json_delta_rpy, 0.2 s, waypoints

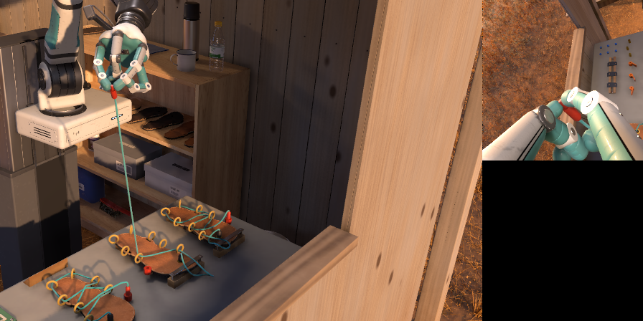R 655 -408 601, 40 -77 -50, -16 47 -87, 37, tips 0 26 108, 10 -2 148, 16 22 108, -16 21 108, -8 -1 147. Base. Camera 1419 -1240 975, -44 79 -43, 85 51 7

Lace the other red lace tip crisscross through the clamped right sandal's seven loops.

{"arm": {"position": {"x": 16.4, "y": 4.3, "z": 33.2}, "rotation": {"roll": -0.7, "pitch": -0.3, "yaw": 4.8}, "grip": 0.23, "thumb": {"thumb_x": 0.0, "thumb_y": -0.2, "thumb_z": -0.1}, "index": {"index_x": -6.3, "index_y": 0.4, "index_z": -2.8}, "middle": {"middle_x": 0.3, "middle_y": -0.8, "middle_z": 0.0}, "ring": {"ring_x": 0.2, "ring_y": 0.0, "ring_z": -0.2}, "little": {"little_x": 5.3, "little_y": 0.3, "little_z": -2.7}}, "base": {"forward": 0.0, "left": 0.1, "turn_left": 0.0}}
